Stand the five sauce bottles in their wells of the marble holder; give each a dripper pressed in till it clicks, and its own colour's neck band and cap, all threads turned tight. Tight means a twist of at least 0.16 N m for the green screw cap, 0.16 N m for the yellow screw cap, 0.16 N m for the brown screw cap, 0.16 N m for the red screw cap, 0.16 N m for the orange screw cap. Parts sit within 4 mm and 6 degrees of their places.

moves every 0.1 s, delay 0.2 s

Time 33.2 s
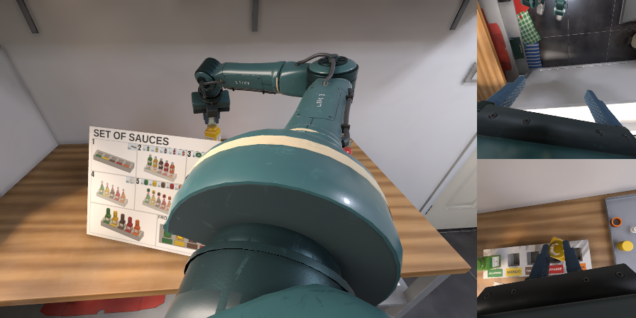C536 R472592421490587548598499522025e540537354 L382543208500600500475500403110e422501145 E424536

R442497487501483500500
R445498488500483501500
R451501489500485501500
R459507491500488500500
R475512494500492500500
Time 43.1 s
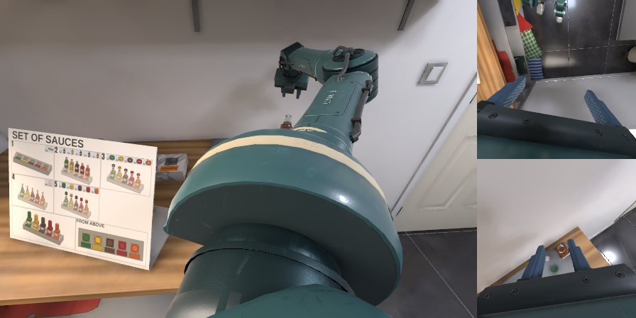C536 R549581457521577561595500468042e548533349 L382543208500600500475500403110e423501145 E424536

hold
hold
R500502500
R501510500500497500500
R501520501500493500500
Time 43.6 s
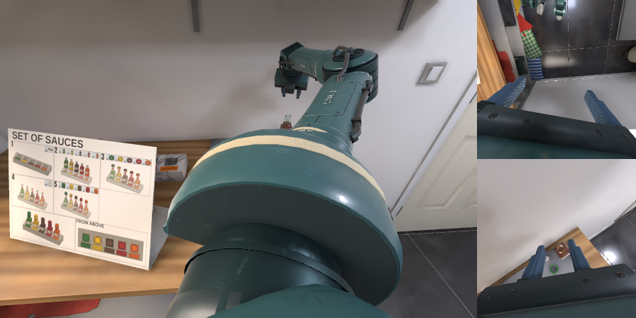C536 R549581457521577561595500468042e548533349 L382543208500600500475500403110e422501145 E424536

R503529501500490500500
R503535501500488500500
R502532500500489500500
R501523500500492500500
R501512500
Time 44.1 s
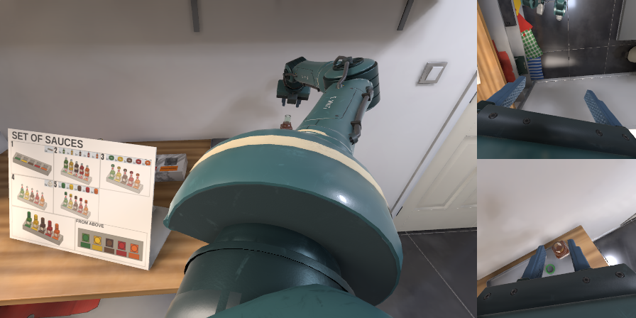C536 R550592457512577563598500481042e549538348 L382543208500600500475500403110e422501145 E424536

hold
hold
hold
R500503505500503500500
R499506510500506500500
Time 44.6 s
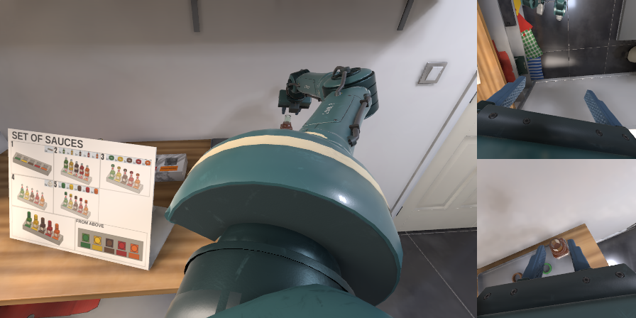C536 R550599457508577564599500488042e550541348 L382543208500600500475500403110e422501145 E424536

R498510511500507500500
R499512508500507500500
R500513504500505500500
R501513501
R500514500500501500500
